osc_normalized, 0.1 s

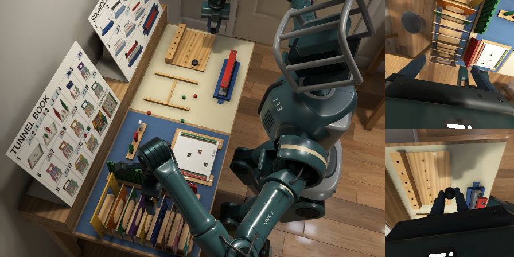R 410 -446 929, 1 1 -100, -98 -19 -1, 25. L 384 372 1084, -1 0 -100, 0 -100 0, 110. Base. Camera 223 770 2067, 11 -53 -84, -97 -26 4

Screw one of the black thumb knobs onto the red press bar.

[-0.052, 0.038, 0.012, -0.002, -0.003, 0.253, 0.99, 0.000, 0.000, 0.000, 0.000, 0.000, 0.000, -1.00, 0.000, 0.000, 0.000]
